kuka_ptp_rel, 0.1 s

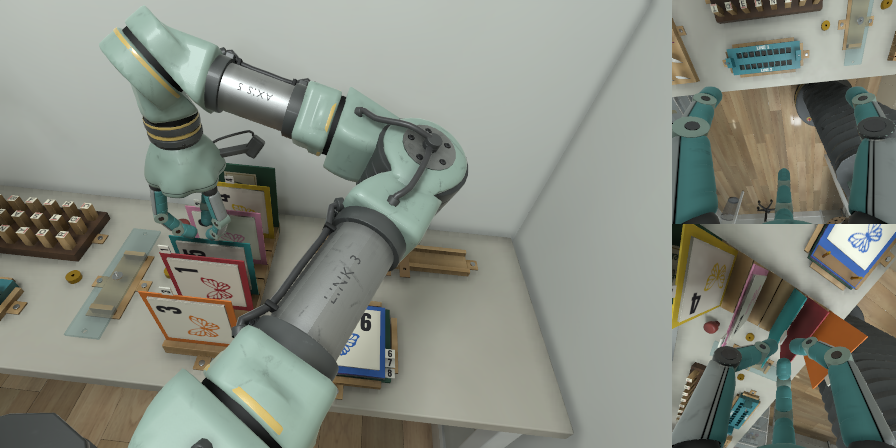R joints 99 55 -79 115 -125 131 38, 426 -277 197, 0 0 -100, -91 40 0, 17, tips 0 -17 147, 14 8 147, -14 8 146. L joints 123 32 -97 89 -107 127 -76, 484 166 328, 0 0 -100, 0 -100 0, 142, tips 0 82 147, 71 -41 147, -71 -41 147. Torso joints 295. Base. Camera 13 -316 595, 65 -26 -71, -32 -94 5

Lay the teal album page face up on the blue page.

R: PTP_REL {A1 -0.94, A2 0.15, A3 0.07, A4 0.37, A5 -0.26, A6 -0.74, A7 0.52}
R: GRIP(17.4)
